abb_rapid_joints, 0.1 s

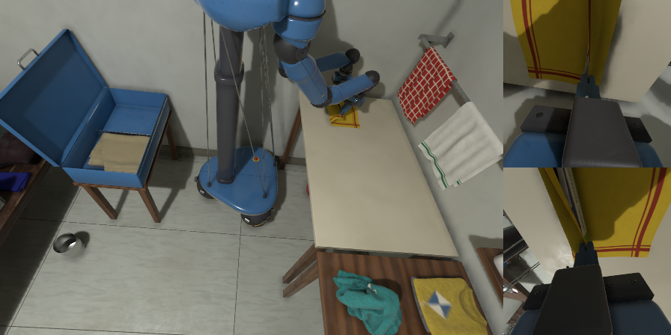R joints -33 34 62 8 -108 -55, 493 87 335, -24 1 -97, 97 0 -24, 2. L joints 1 8 106 0 -114 -92, 473 225 350, 1 0 -100, -100 0 -1, 2. Torso joints 666. Base. Camera -56 -966 1215, 6 58 -81, 99 3 10
T_ROB_R: MoveAbsJ [-32.8,34.5,62.1,8.1,-108.0,-55.4], vmax, fine, tool0;
T_ROB_R: g_MoveTo 2.1;
T_ROB_L: MoveAbsJ [1.3,8.0,106.3,-0.1,-114.0,-91.5], vmax, fine, tool0;
T_ROB_L: g_MoveTo 2.2;
Set_torso [666.3];
Set_base [0.0,0.0,0.0];

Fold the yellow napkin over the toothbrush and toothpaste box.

T_ROB_R: MoveAbsJ [-32.7,35.0,61.3,7.6,-107.4,-55.7], vmax, fine, tool0;
T_ROB_R: g_MoveTo 30.1;
T_ROB_L: MoveAbsJ [1.4,8.8,105.4,-0.1,-113.9,-91.6], vmax, fine, tool0;
T_ROB_L: g_MoveTo 30.2;
Set_base [0.2,0.0,0.0];
